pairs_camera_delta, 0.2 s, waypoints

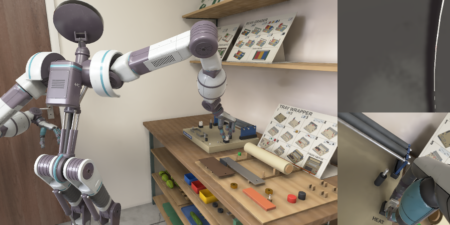R 349 140 1453, 3 97 24, 96 -10 27, 4, tips 21 40 153, 24 73 155, 9 56 79. L -760 203 1564, 19 96 -20, -98 20 7, 93, tips 21 -1 153, 30 -115 154, 6 -115 154. Base. Camera 1397, -2 -97 -24

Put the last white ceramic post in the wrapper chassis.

R: position x=+0 y=+2 z=+0 grip=-4 thumb thumb_x=+2 thumb_y=+8 thumb_z=-2 index index_x=+1 index_y=-7 index_z=-2 middle middle_x=+0 middle_y=+0 middle_z=+0 | L: grip=+1 thumb thumb_x=+0 thumb_y=+0 thumb_z=+0 index index_x=+0 index_y=+0 index_z=+0 middle middle_x=+0 middle_y=+0 middle_z=+0 | base forward=+0 left=+0 turn_left=+0.0
